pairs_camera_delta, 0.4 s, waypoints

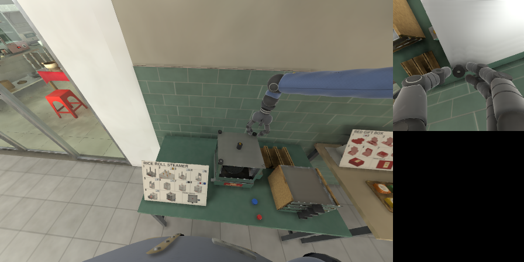R 406 12 904, 0 70 71, -86 -36 36, 32, tips 0 -28 176, 15 26 178, -15 27 178. Base. Camera 975, -1 -70 -72

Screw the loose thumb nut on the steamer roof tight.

position x=+0 y=+1 z=+0 rotation rx=+0.0 ry=-33.0 rz=-33.4 grip=+1 thumb thumb_x=+0 thumb_y=+0 thumb_z=+0 index index_x=+0 index_y=+0 index_z=+0 middle middle_x=+0 middle_y=+0 middle_z=+0 | base forward=+0 left=+0 turn_left=+0.0
